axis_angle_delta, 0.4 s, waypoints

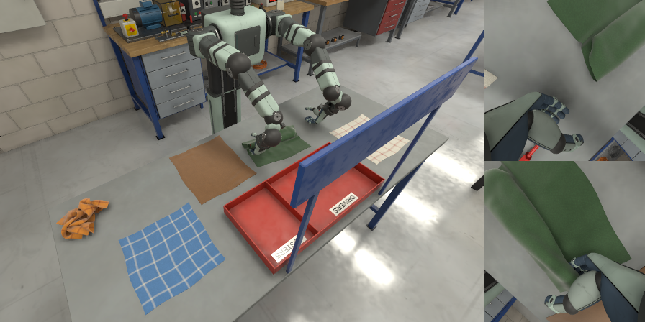R 432 -190 45, -97 12 -22, 22 -2 -97, 41, tips 13 13 105, 17 66 106, 3 66 106, -10 67 102. L 435 146 48, -97 -9 -22, -22 -1 98, 40, tips 12 -13 105, 17 -65 106, 4 -66 105, -11 -66 102. Base. Camera 1077 -709 770, -57 40 -72, 59 81 -1

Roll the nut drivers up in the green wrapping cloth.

right position: 0.0 0.0 0.0; rotation: 0.10 0.98 -0.16 0.1; gripper: 4.0; thumb: 0.0 0.0 0.0; index: 0.1 -0.1 -0.1; middle: 0.0 0.0 -0.1; ring: 0.0 -0.1 0.0
left position: 0.6 -0.7 1.5; rotation: -0.03 -0.99 -0.11 12.8; gripper: 6.4; thumb: 0.0 1.4 0.0; index: 0.0 -1.4 0.0; middle: 0.0 -1.3 0.0; ring: 0.0 -1.4 0.0
